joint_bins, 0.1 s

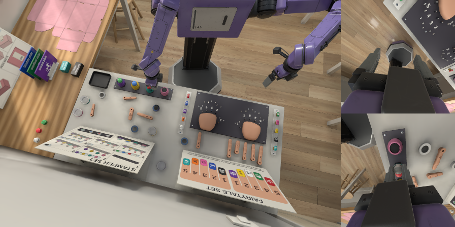R joints 159 -18 -13 126 -160 49 54, 406 -278 94, -1 -1 -100, 99 -14 -1, 22. L joints 155 72 36 124 74 108 -147, 400 308 165, 0 0 -100, 41 -91 0, 94. Torso joints 650. Base. Camera 826 -157 984, -29 -3 -96, -3 100 -3

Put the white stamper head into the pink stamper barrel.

126 129 133 127 126 124 131 1 128 128 128 128 128 128 128 255 128 128 128 128
